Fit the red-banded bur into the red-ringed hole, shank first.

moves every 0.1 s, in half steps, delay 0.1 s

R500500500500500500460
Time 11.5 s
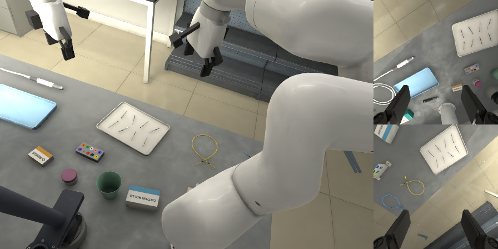C548 R526613408492600502452494587089e546546301 L426626421507600500569495428089e357547337

R485508494495494504460
R461518486489488509460
R439532478481480513500
R430540477475476517460
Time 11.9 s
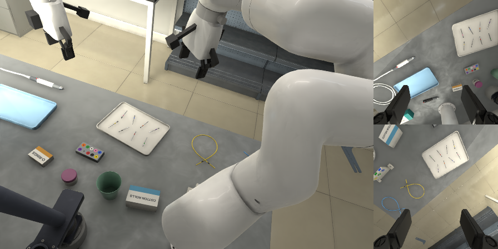C548 R521615406489599497447497585083e545546302 L426626421507600500569495428089e357547337

R429548476473472520460
R429554476473472520460
R435558477473472520460
R438564477473472520467
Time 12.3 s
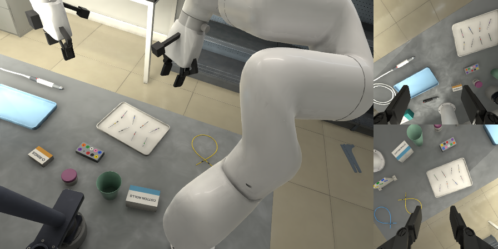C548 R508624401479595477433503574048e539546311 L426626421507600500569495428089e357547337

R444568482473472520500
R450572484474474518500
R452580485473474520500
R455582487473474520500
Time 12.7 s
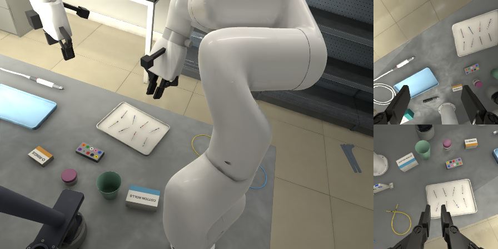C548 R497638398474586456419506559020e527548324 L426626421507600500569495428089e357547337

R459588488473472520500
R461594489474472518500
R469596492474474518500e445570589
R473596493474476518500
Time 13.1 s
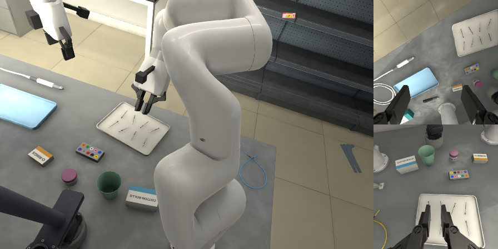C548 R489655395474573437409504542020e516557341 L426626421507600500569495428089e357547337

R477588494479480515500
R484576495487486511500
R488548499494492505500
R496526499
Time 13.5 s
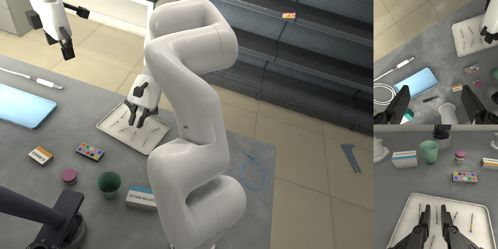C548 R485671394477562425404500529020e509571355 L426626421507600500569495428089e357547337

hold
hold
hold
R500512500500500500490
R500524500
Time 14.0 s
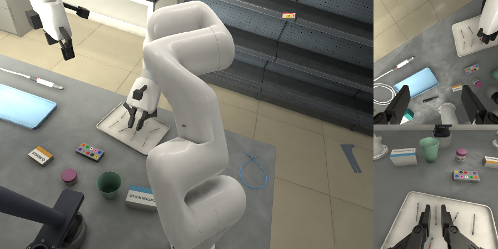C548 R484673394477561424404500529020e508573357 L426626421507600500569495428089e357547337

R500532500499500502500
R500528500
R499524502e491512506
R498518499
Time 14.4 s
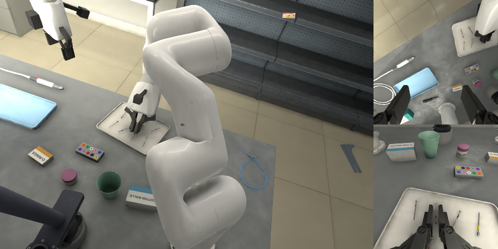C548 R484679394477561424404500529009e508576359 L426626421507600500569495428089e357547337

R500510500
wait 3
R498500499500500500491
hold
hold
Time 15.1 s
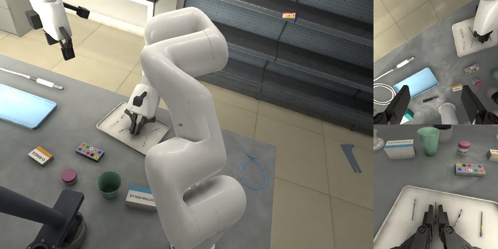C548 R484681394477561424404500529009e506577359 L426626421507600500569495428089e357547337

hold
hold
hold
hold
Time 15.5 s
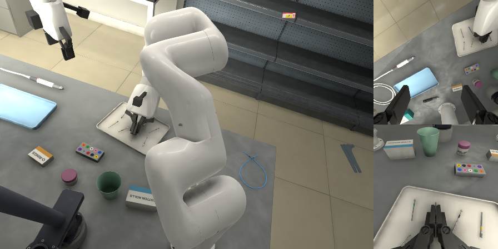C548 R484681394477561424404500529002e506577359 L426626421507600500569495428089e357547337

hold
R500498500
R500488500504500498500
R500474500509502494500
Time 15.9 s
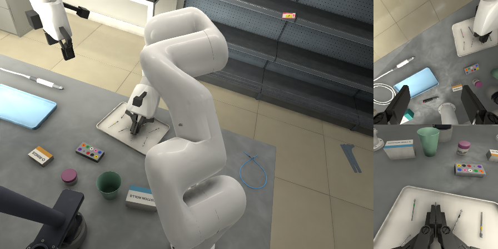C548 R484681394477561424404500529001e506577359 L426626421507600500569495428089e357547337

R497462498520504490500
R495460494526506484500
R493472493521504488500
hold
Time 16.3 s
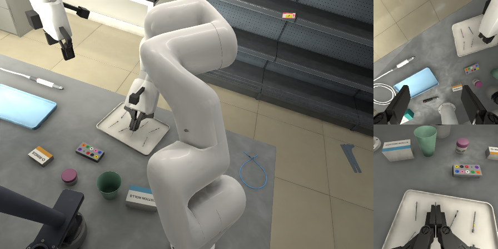C548 R483674394480572433405503532001e507568351 L426626421507600500569495428089e357547337

hold
hold
hold
R495486494511504495500
R487474488521506488500
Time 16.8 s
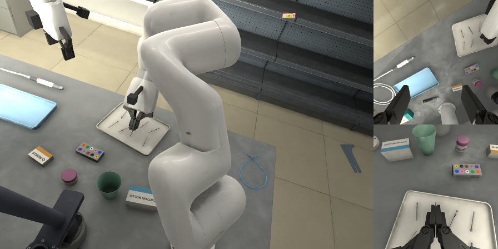C548 R483673393481573435405503532001e507565348 L426626421507600500569495428089e357547337

R474462481532508483500
R472466474534508480500
R467468471537508480500
R462472470537508480500
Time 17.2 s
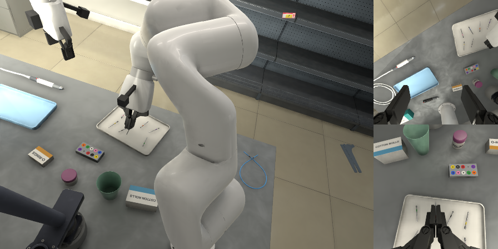C548 R479667390485585450408506538001e511556335 L426626421507600500569495428089e357547337

R457478467535508479500
R456480465535510479500
R454486462537510480500
R454490462537508480500
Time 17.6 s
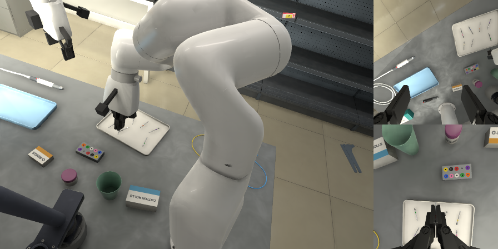C548 R472663384495596472411509545001e519549321 L426626421507600500569495428089e357547337

R453496463537508480500
R451498465537508480500
R453502463535510479500
R456504465535510479500
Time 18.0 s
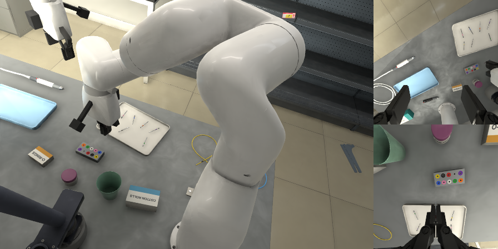C548 R463662377507600496415508553001e524547315 L426626421507600500569495428089e357547337

R459510468535510479500
R460512471537508480500
R463516473537508480500
R466518475537510480500
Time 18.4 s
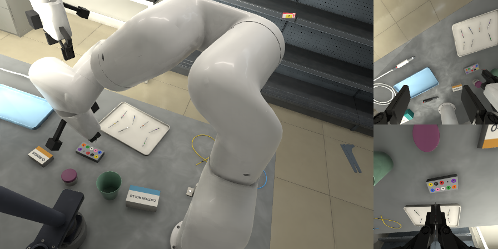C548 R455663370522596519420506560001e519547314 L426626421507600500569495428089e357547337

R471520479534510480500e437518489
R477520484530508482500
R485518489525506486500
R490516493517504490500
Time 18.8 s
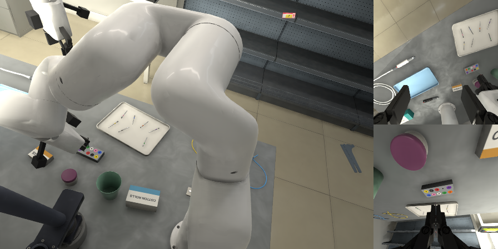C548 R449667366535586538424502565001e507551312 L426626421507600500569495428089e357547337

R495510496509502494500
hold
R500500500
hold
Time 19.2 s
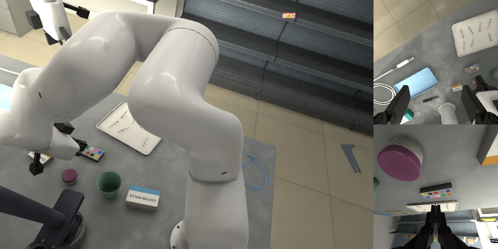C548 R447669365540581544425500567001e502553311 L426626421507600500569495428089e357547337

hold
R502512501502500501500
R502524501
R503530500502500501500
R500522500
hold
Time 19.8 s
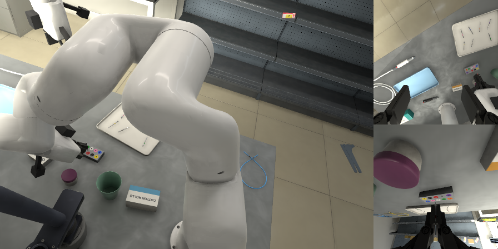C548 R448672365539580545426499567001e500554311 L426626421507600500569495428089e357547337

hold
R500500500
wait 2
R500504500
R500506500
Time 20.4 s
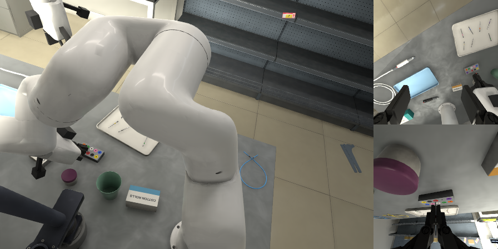C548 R448674365539581545426499567001e500554311 L426626421507600500569495428089e357547337

R500506500
R499506502
hold
R500502500
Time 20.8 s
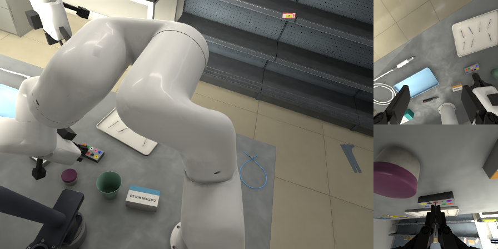C548 R448675365539581545426499567001e499555311 L426626421507600500569495428089e357547337

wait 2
R500504500
R500508500
R500512500
R500510500
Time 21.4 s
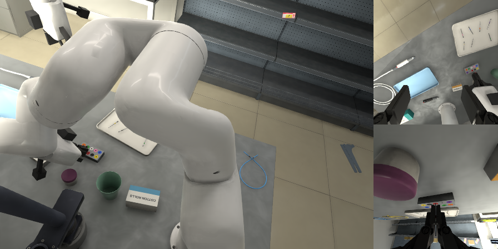C548 R448676365539581545426499567001e498555312 L426626421507600500569495428089e357547337

R500508500
R500506500
hold
hold
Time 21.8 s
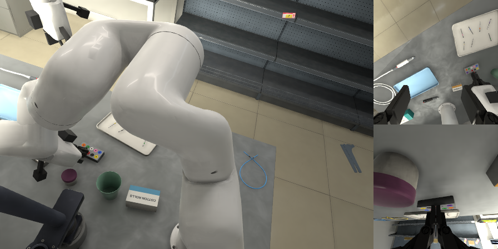C548 R448678365539581545426499567001e497556312 L426626421507600500569495428089e357547337

hold
R500500500500500500514
hold
hold
hold
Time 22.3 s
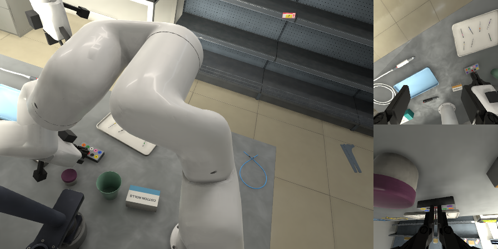C548 R448678365539581545426499567009e497556312 L426626421507600500569495428089e357547337

hold
hold
hold
hold
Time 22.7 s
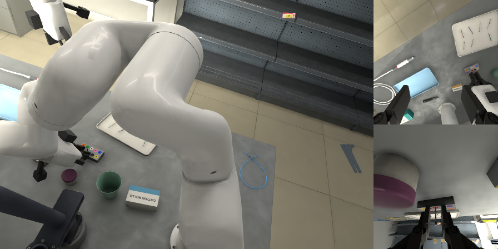C548 R448678365539581545425499567020e497556312 L426626421507600500569495428089e357547337

R500476500500500500540
R500448497500500500540
R492420494499500502540
R489412487500500500540
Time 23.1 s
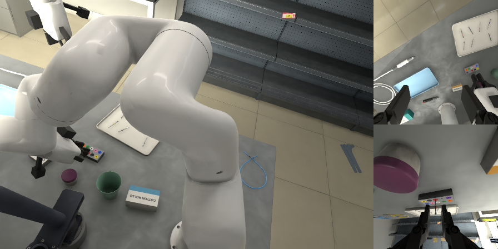C548 R447671365538581545425498567024e500554311 L426626421507600500569495428089e357547337

R485408484500500500540
R481410479501500498540
R482422480501502498540
R482438480500502497536
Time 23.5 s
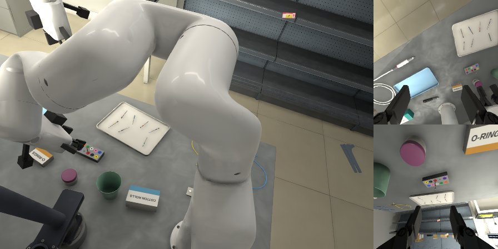C548 R445654362538581545425498567057e509550310 L426626421507600500569495428089e357547337

R489462487
R495484494500500500500
hold
R500502500500500500500
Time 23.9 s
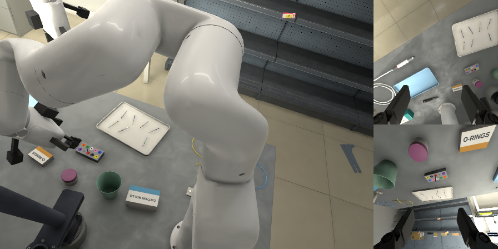C548 R443648360538581545426498567081e511549309 L426626421507600500569495428089e357547337

hold
hold
hold
hold
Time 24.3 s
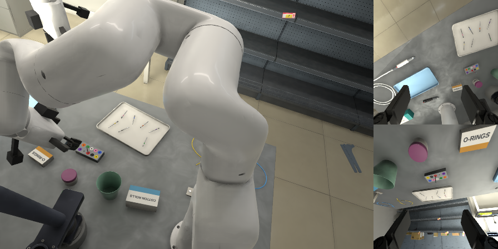C548 R443648360539581545426499567089e511549309 L426626421507600500569495428089e357547337

hold
hold
hold
hold
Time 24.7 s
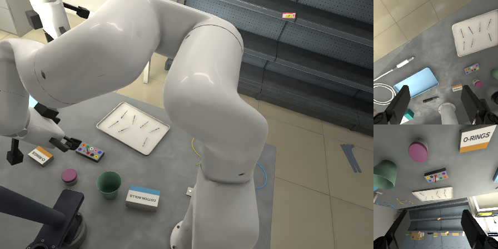C548 R443648360539581545426499567089e511549309 L426626421507600500569495428089e357547337

hold
hold
hold
hold
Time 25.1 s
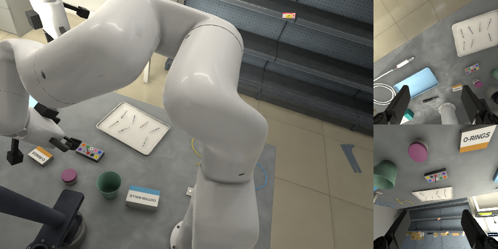C548 R443648360539581545426499567089e511549309 L426626421507600500569495428089e357547337

done
